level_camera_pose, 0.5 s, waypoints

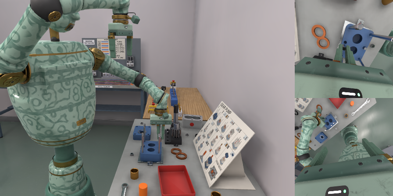R -108 70 898, 0 100 0, -46 0 -89, 110. L 72 512 1010, 0 99 -15, -100 0 2, 10. Base. Camera 621, 0 28 96, 100 0 0
R473517474500600500454500411110 L518628502500599485400500502010 B500500500

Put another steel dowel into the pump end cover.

R473517475 L516634502499599485400500507000
